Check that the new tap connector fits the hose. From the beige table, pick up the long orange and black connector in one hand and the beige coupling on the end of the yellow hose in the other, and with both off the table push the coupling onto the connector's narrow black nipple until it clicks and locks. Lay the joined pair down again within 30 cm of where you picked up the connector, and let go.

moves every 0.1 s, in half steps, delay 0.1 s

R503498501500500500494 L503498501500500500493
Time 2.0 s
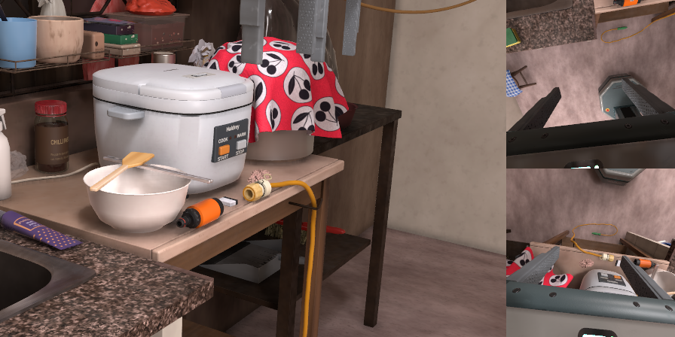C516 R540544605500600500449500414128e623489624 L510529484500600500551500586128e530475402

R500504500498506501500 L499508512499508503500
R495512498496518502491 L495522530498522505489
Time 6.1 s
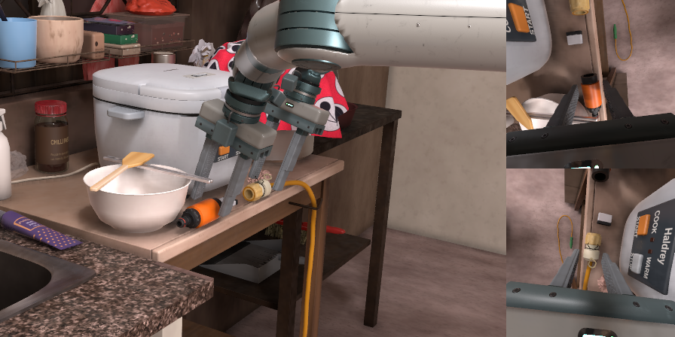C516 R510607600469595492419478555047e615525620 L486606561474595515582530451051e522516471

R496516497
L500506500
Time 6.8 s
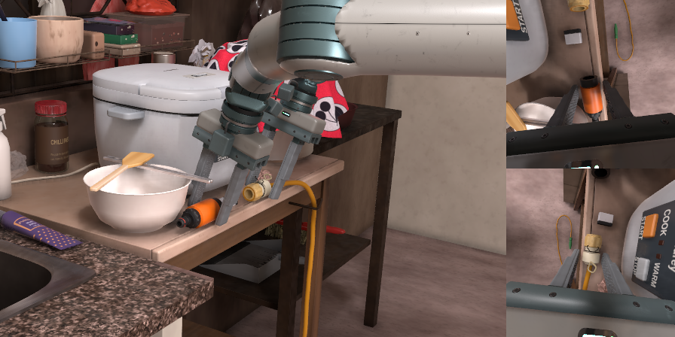C516 R509610600468595492419478555047e613528618 L485610562473595516582531451051e523519472

R501498497500500500465 L502498499500500500460
L502498499500500500490
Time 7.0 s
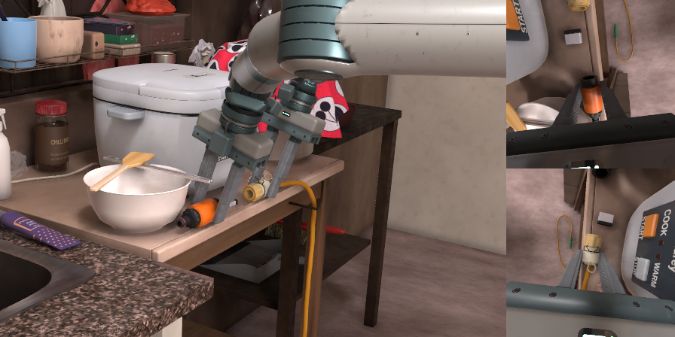C516 R509610600469595492419478554033e613528618 L485610562474595516582531451038e523519472

R504490498 L504492500502496499490
R509480500 L508484502504486495490
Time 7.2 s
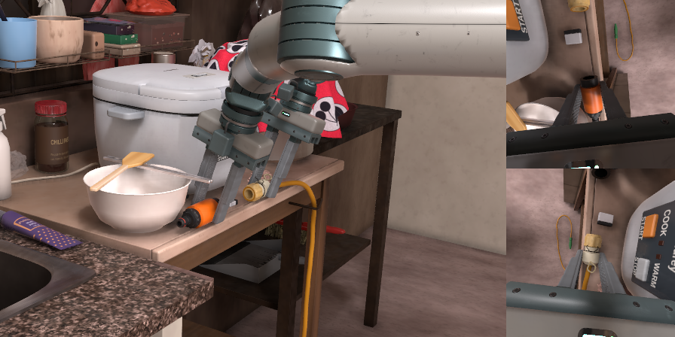C516 R509610600469595492419478555032e613528618 L485610562474595516582531451038e523519472

R512464505500502500500 L510476506508470489500
R516450509 L513472511513452482500
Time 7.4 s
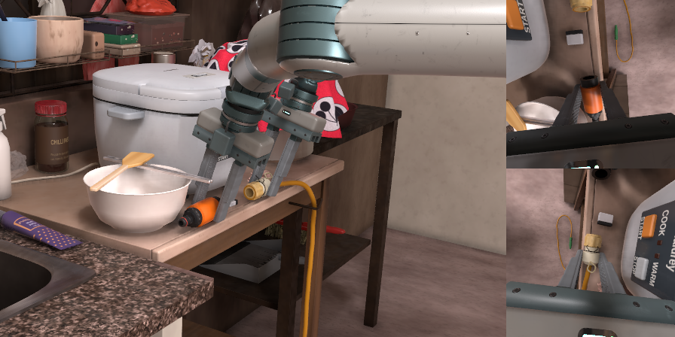C516 R510609600469595492419478555032e614528619 L485609562474595516584530455038e523519472

R518444513498504501500 L516476517518434475500
R518446517498504501500 L518486522524420469500e507514512
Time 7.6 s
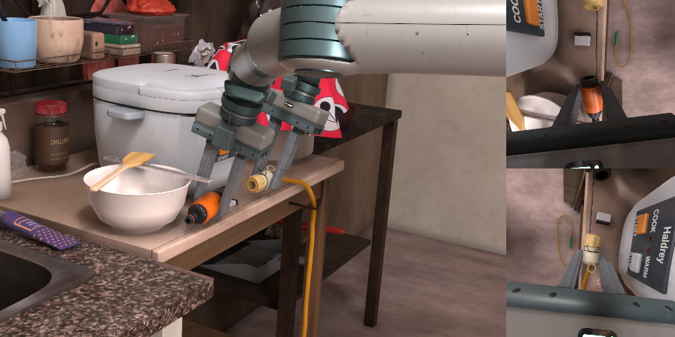C516 R511605601468595492420478555032e615526620 L486606564477596516591527468038e523519473

R516454517498504501500 L518490525527410465500
R511464512498504501500 L517492527529404464500
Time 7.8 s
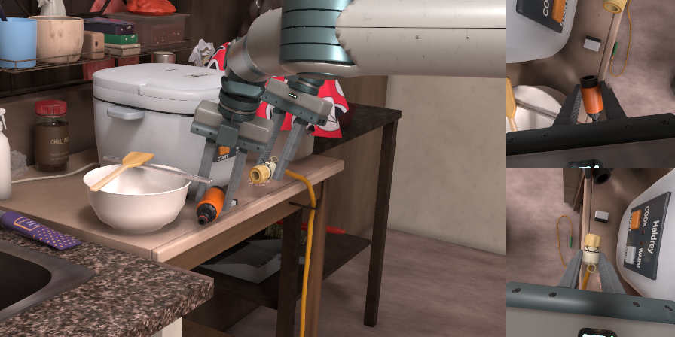C516 R512601603468594492421478557032e617524622 L488606565482597518598520492038e523519473

R508476507 L515494528530402462500
L515494528530402464500e501524502
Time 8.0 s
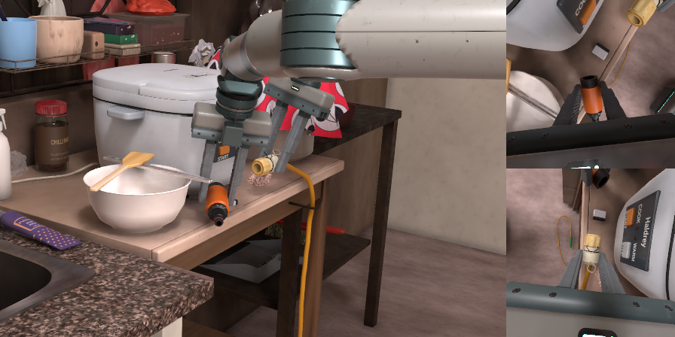C516 R513598604468594492421478558032e618522623 L489605568486597521598509520038e523520474

L512492527530402462500e500520496
L512492527530402462500e499518489
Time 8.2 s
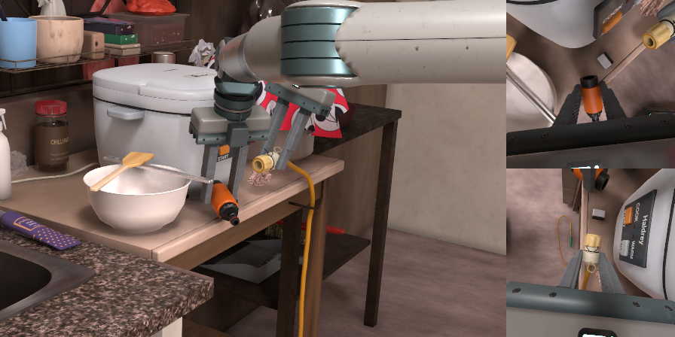C516 R513597604468594492422478558032e619521624 L490605570490596526588497547038e523522473

L510492524530402462500e497522486
L509490520530402462500e495520478
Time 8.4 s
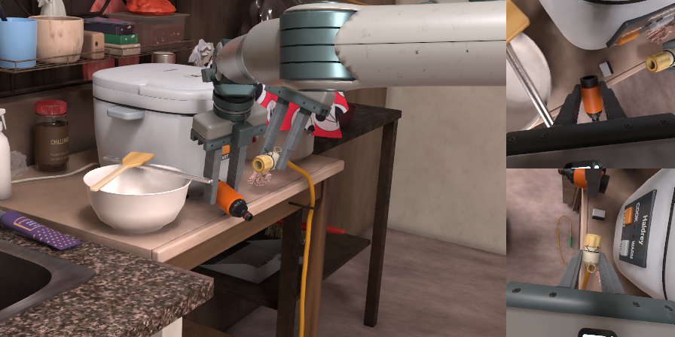C516 R513597604468594492422478558032e619521624 L491604573492595532571483568038e523523472

L506490515530402464500e492516472
R501498497 L506490511530402462500
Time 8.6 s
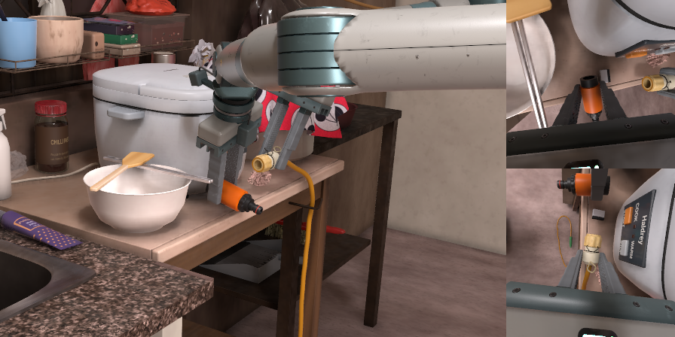C516 R513597604468594492422478558032e619521624 L491604575492593537547471583038e523525470

R501498497501500502500 L505490509530402462500
L505490509530402462500
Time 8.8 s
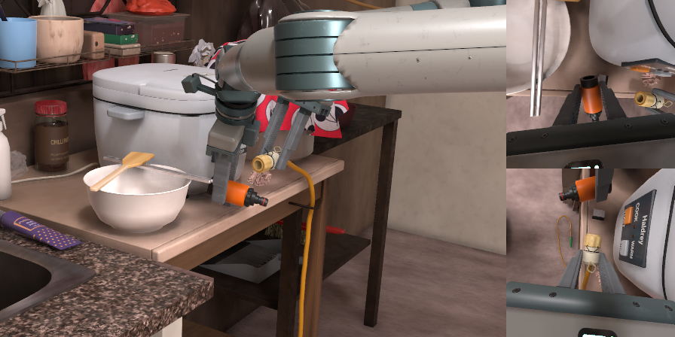C516 R513597604468594492422478558032e619521624 L491603576491590543520460589038e522525467

L502490508530402462500
L502490508530402462500e498516479
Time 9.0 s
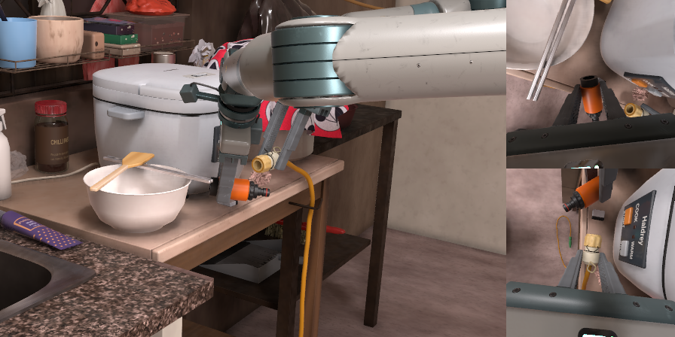C516 R513597604467594492422477558032e619521624 L492603576488587547490452587038e521527464

L500492504529406464500e499516485
L502492504525414466500e501518493
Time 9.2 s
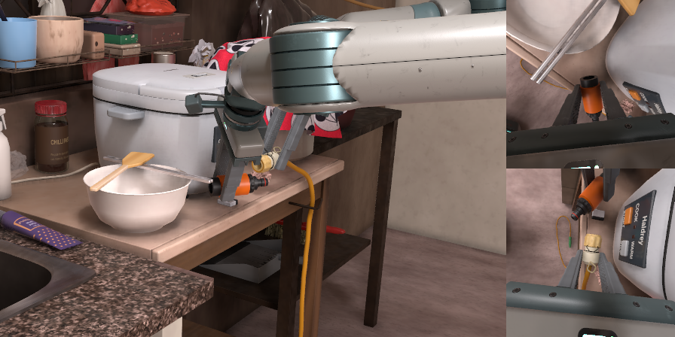C516 R513597604467594492422477558032e619521624 L491602577483585550462448576038e521528462

L502494504522430473500e503520496
L501494502517448480500
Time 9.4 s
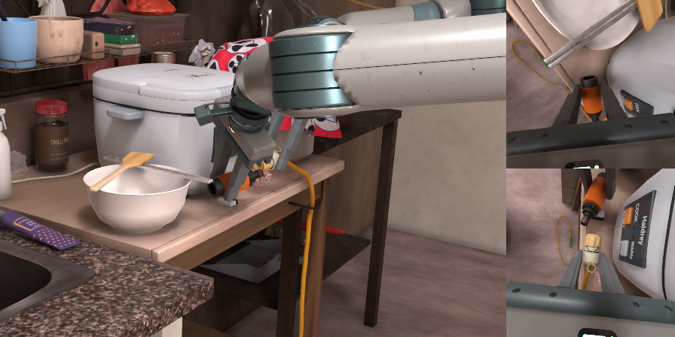C516 R513597604467594492422477558032e619521624 L491602578479583551440447561038e520529460

L500494500511466487500
hold
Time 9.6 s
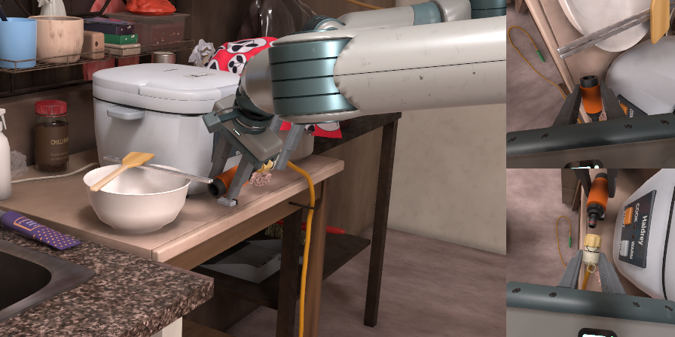C516 R513597604467594492422477558032e619521624 L491601578476582552430448549038e521530460

hold
hold
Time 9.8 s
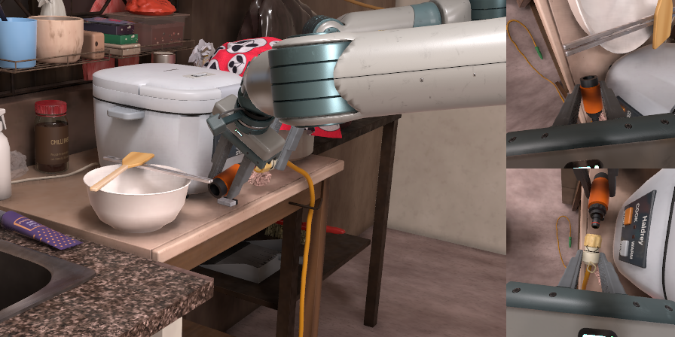C516 R513597604467594492422477558032e619521624 L491601578475582552426449545038e521531459

hold
L508500507502500499500
L514502513
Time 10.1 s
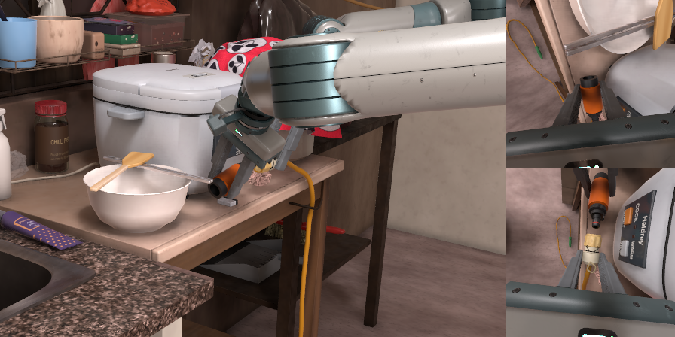C516 R513597604467594492422477558032e619521624 L491601578475582552426449544038e521531459

L517502518
L516500517502500499500
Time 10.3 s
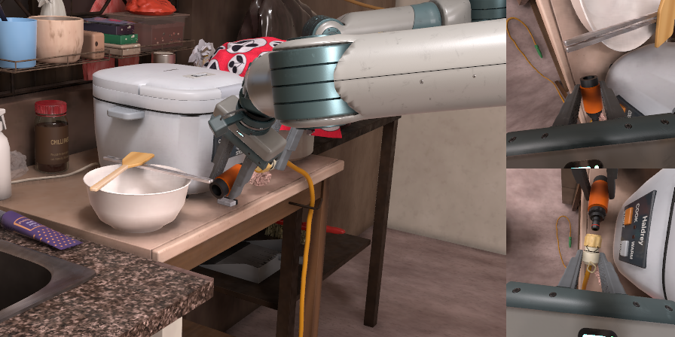C516 R513597604467594492422477558032e619521624 L492602579475581553426449544038e521531460

L511498512
L509500509
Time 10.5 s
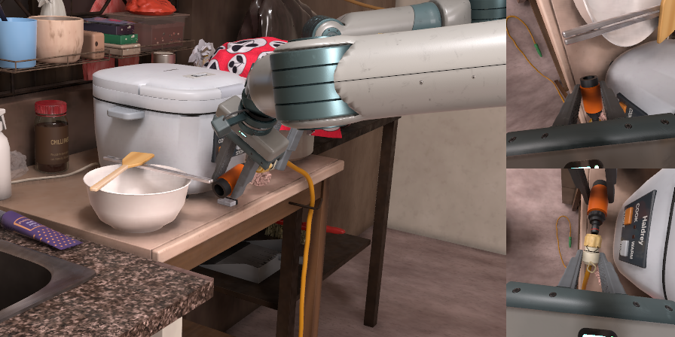C516 R513597604467594492422477558032e619521624 L493602581475581553426449544038e521532461

hold
L504502503
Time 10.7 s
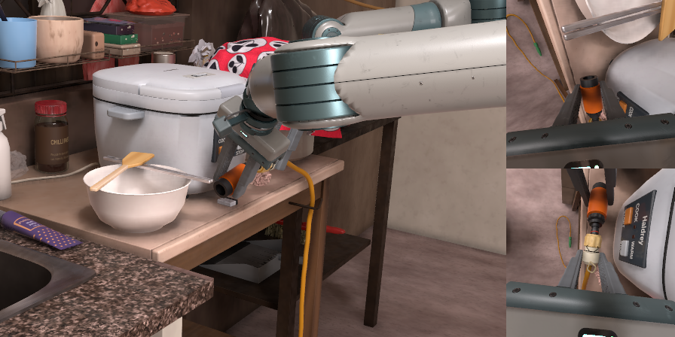C516 R513597604467594492422477558032e619521624 L494602581476581553426449544038e522532462

L503500501496500502500
L502498499492498506500
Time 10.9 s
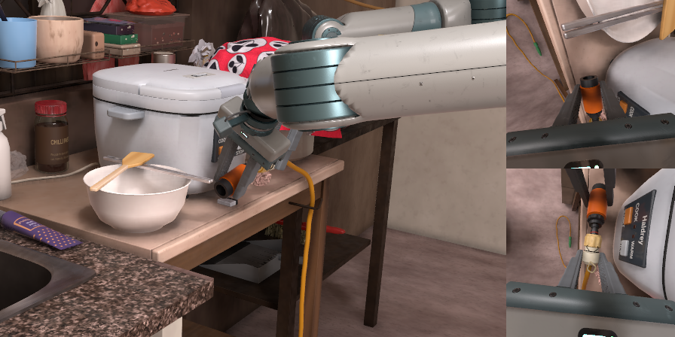C516 R513597604467594492422477558032e619521624 L494603582476581553426449544038e522533462

L503488496484496513500
L506478494475492520500e509460556
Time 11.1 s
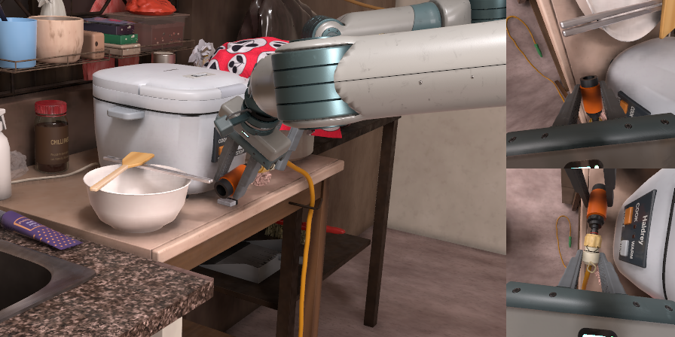C516 R513597604467594492422477558032e619521624 L494603582474582551426449545038e522532463

R500494496 L509470495469490523500
R499496494 L509466495469490523500
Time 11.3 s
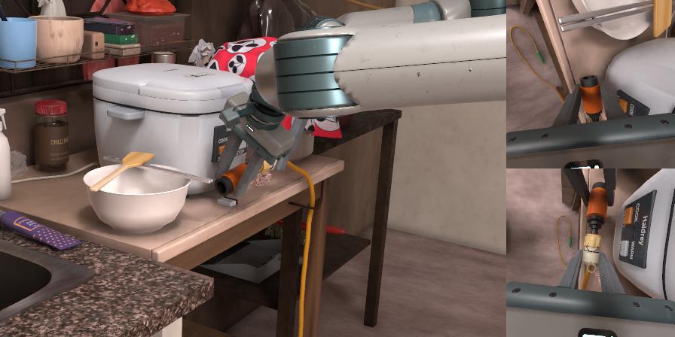C516 R513597604467594492422477558032e619521624 L494601581469584545428448547038e522530466

R495496491 L510474502477494517500
R493496486 L510484506
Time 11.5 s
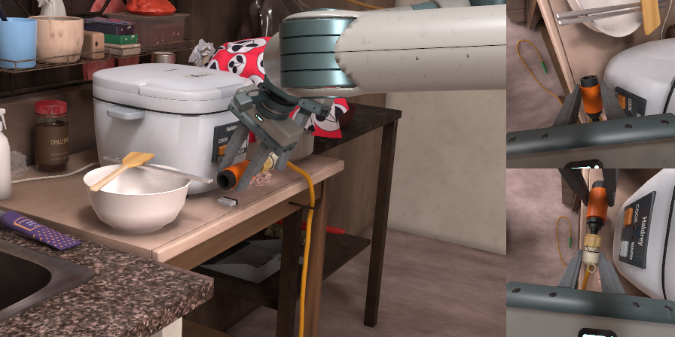C516 R513597604467594492422477558032e619521624 L495598581462585536430448549038e523525472

R490496481498500501500 L514492513496500502500
R485496476496498502500 L518496517502502499500
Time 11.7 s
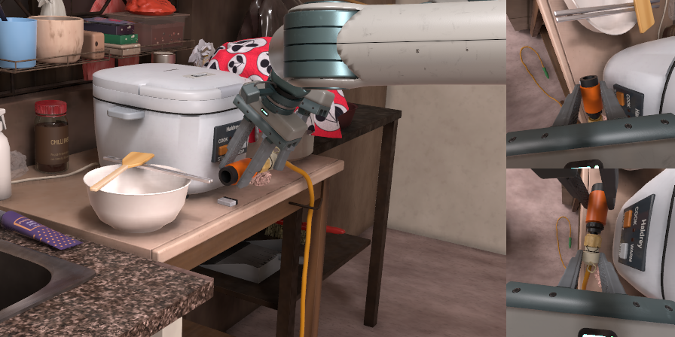C516 R512597603467594492422477558032e618521623 L496597582460585533431448551038e524523475

R482496471496498505500 L522496525505504497500
R479496464494496506500 L530496532
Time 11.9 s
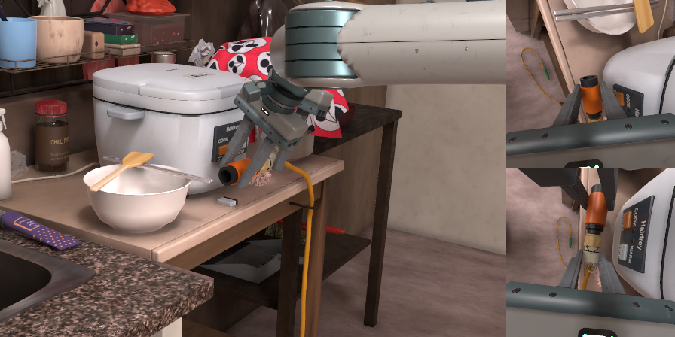C516 R512597603468594492422478558032e617521623 L495597582459586531431448551038e525523477

R478494459 L534496534510506493500
R477492456490496507500 L538494537
